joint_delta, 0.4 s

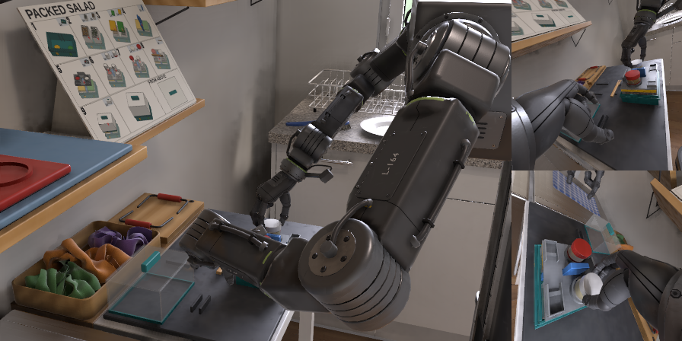R joints 40 57 -87 119 14 -40 47, 385 -139 113, 6 0 -100, 76 64 4, 36, tips 13 14 104, 21 62 105, 5 62 105, -9 35 47, -18 35 43. L joints 25 51 -54 102 90 -36 -26, 423 116 145, -15 -37 -92, -63 75 -20, 36, tips 13 -6 104, 13 -72 105, 5 -36 62, -8 -34 55, -18 -33 50. Torso joints 937. Base. Camera 160 960 684, 22 -90 -37, -97 -23 1

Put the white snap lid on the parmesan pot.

R492492500483493509501485t502523494i498488497m500488496r500500500l500500500 L501498500497501499499501t500500500m500500499r500500499l500500500 B500500500
